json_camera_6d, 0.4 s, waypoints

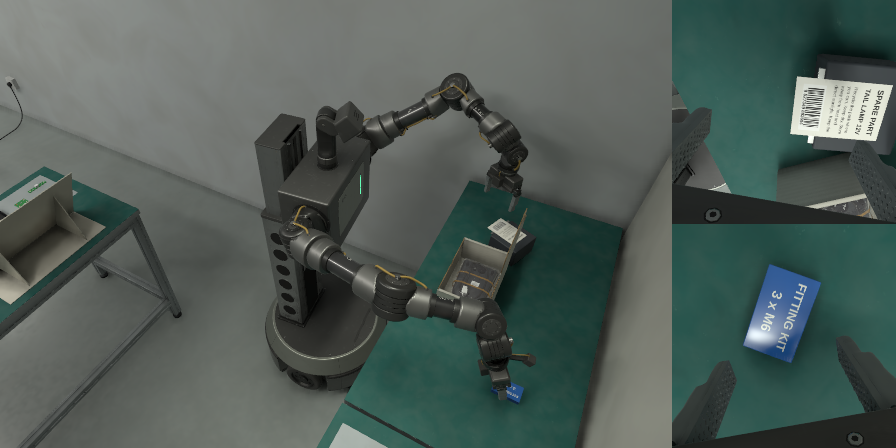R 454 439 1354, 29 66 69, 3 71 -70, 80. L 576 -91 1703, 3 70 71, 51 60 -62, 110. Base. Camera 2097, -3 -70 -71
{"right": {"position": [0.454, 0.439, 1.354], "rotation": [0.957, -0.222, -0.184, 0.032, 0.715, -0.698], "gripper": 0.080}, "left": {"position": [0.576, -0.091, 1.703], "rotation": [0.862, -0.376, 0.340, 0.506, 0.603, -0.616], "gripper": 0.110}, "base": [0.000, 0.000, 0.000]}

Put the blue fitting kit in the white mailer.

{"right": {"position": [0.477, 0.432, 1.351], "rotation": [0.859, 0.107, -0.501, -0.442, 0.647, -0.621], "gripper": 0.080}, "left": {"position": [0.576, -0.091, 1.704], "rotation": [0.862, -0.376, 0.340, 0.506, 0.603, -0.616], "gripper": 0.110}, "base": [0.000, 0.000, 0.000]}
